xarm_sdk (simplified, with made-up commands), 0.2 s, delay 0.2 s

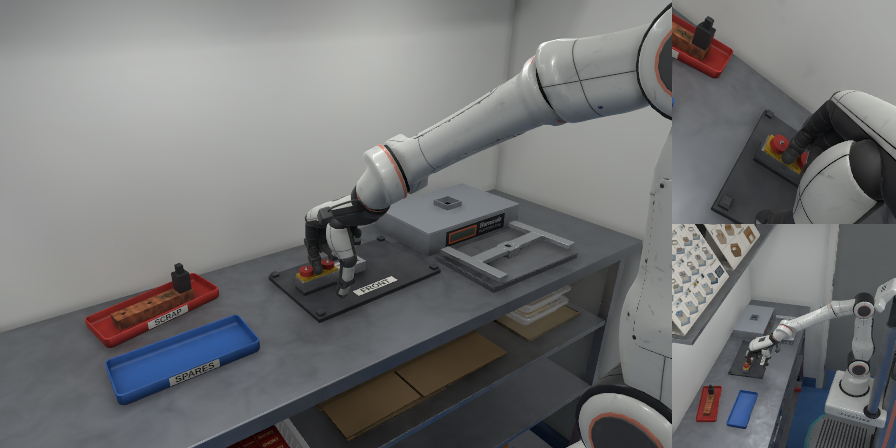R 598 123 66, 9 2 -100, 98 15 9, 40, tips 22 24 176, 19 109 177, 9 62 105, -14 57 94, -30 56 84. Base. Camera -151 450 531, 83 -38 -40, -43 -90 -3
arm.set_servo_cartesian([598.1, 123.1, 65.8, 174.8, -0.5, 98.6])
arm.set_gripper_position(249)
arm.move_thumb(21.9, 24.0, 176.1)
arm.move_index(19.5, 108.9, 177.5)
arm.move_middle(9.2, 61.6, 105.0)
arm.move_ring(-14.0, 57.3, 93.8)
arm.move_little(-30.5, 55.9, 84.2)
base.move(0.0, 0.0, 0.0)

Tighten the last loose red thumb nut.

arm.set_servo_cartesian([595.4, 137.3, 66.9, 174.8, -0.6, 99.2])
arm.set_gripper_position(253)
arm.move_thumb(21.8, 23.9, 176.1)
arm.move_index(22.5, 110.5, 178.4)
arm.move_middle(9.2, 61.6, 105.1)
arm.move_ring(-14.1, 57.5, 93.7)
arm.move_little(-30.2, 55.9, 84.2)
base.move(-0.1, 0.1, 0.1)
